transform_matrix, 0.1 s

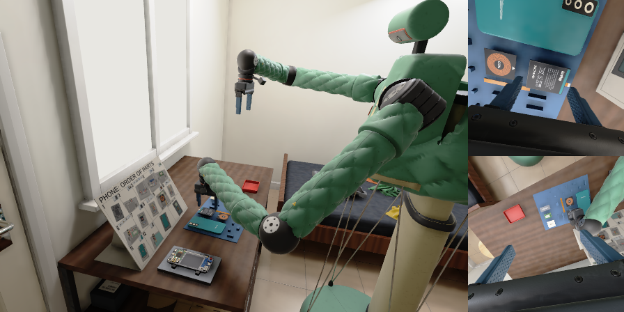R 681 81 504, 0 0 -100, 0 100 0, 110. L 770 230 53, 0 -8 -100, 99 10 -1, 76. Camera 262 1160 720, 36 -86 -36, -91 -41 6
right matrix: -1.000 0.000 -0.002 0.681 0.000 1.000 -0.002 0.081 0.002 -0.002 -1.000 0.504; gripper: 0.110
left matrix: -0.102 0.995 -0.002 0.770 0.992 0.101 -0.077 0.230 -0.077 -0.010 -0.997 0.053; gripper: 0.076

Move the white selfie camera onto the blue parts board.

right matrix: -1.000 0.000 -0.001 0.681 0.000 1.000 -0.001 0.081 0.001 -0.001 -1.000 0.504
left matrix: -0.109 0.994 -0.021 0.766 0.992 0.107 -0.073 0.271 -0.071 -0.029 -0.997 0.063; gripper: 0.036
